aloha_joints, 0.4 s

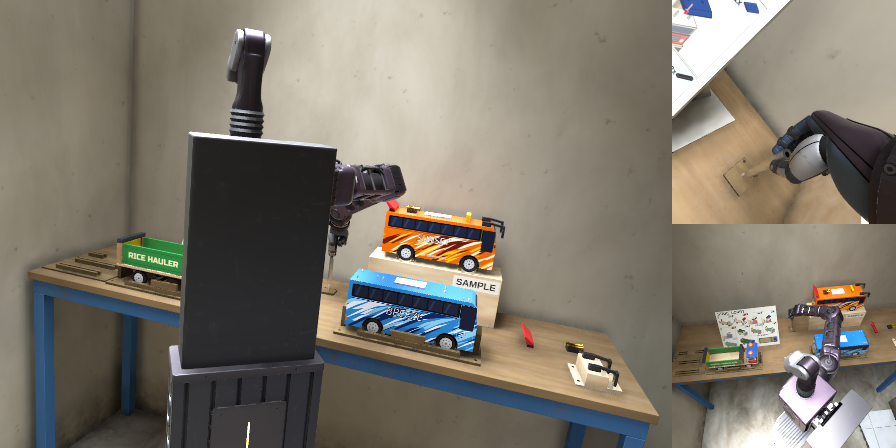R joints 92 62 -120 77 63 -37 59, 569 -426 921, 0 0 -100, 92 -38 0, 6, tips 13 29 104, 20 47 106, 5 48 105, -8 33 50, -18 33 45. Torso joints 712. Base. Camera -923 189 1358, 90 -37 -20, -36 -93 11
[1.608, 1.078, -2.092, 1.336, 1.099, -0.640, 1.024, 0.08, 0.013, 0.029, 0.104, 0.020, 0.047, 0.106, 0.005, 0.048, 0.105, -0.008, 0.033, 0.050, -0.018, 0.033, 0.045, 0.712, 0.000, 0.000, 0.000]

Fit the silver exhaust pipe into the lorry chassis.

[1.743, 1.099, -2.046, 1.665, 0.970, -0.933, 1.247, 0.00, 0.014, 0.037, 0.102, 0.019, 0.042, 0.104, 0.005, 0.045, 0.104, -0.008, 0.034, 0.049, -0.018, 0.034, 0.044, 0.713, 0.000, 0.000, 0.000]
